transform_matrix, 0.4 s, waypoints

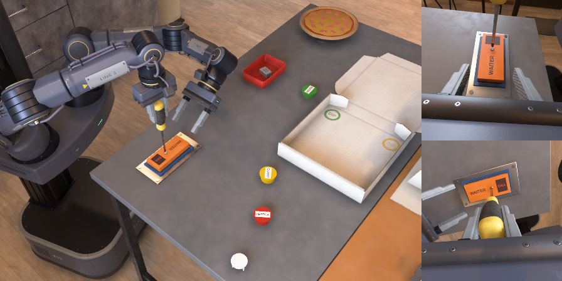R 514 -58 197, 0 -1 -100, -47 -88 1, 29. L 544 32 88, -26 -78 -57, -95 32 0, 69. Camera 1039 -834 1085, -29 61 -74, 92 39 -4
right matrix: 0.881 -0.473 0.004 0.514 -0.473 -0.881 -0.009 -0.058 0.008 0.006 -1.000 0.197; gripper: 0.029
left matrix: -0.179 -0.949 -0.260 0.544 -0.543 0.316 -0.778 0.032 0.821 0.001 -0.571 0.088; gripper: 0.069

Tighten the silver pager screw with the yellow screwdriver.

right matrix: 0.989 0.150 0.011 0.514 0.150 -0.989 0.002 -0.058 0.011 0.000 -1.000 0.192; gripper: 0.000
left matrix: -0.179 -0.949 -0.260 0.544 -0.543 0.316 -0.778 0.032 0.820 0.002 -0.572 0.088
